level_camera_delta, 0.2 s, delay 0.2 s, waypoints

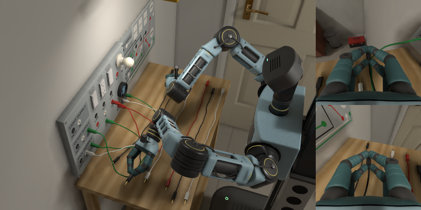R 81 1073 1224, 0 44 90, 100 2 -2, 0, tips 19 -5 132, 19 7 132, -19 10 132, -19 -8 132. L -85 1071 717, -50 43 -75, -84 -2 55, 0, tips 19 5 132, 19 -6 133, -19 -6 132, -19 11 133. Base. Camera 1169, 0 71 70, 100 0 0

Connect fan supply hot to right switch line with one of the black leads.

R506479467486465503500t500504498i500493497m500490496r500509496 L516490491513537494500t500492497i500513494m500510496r500489496 B500500500
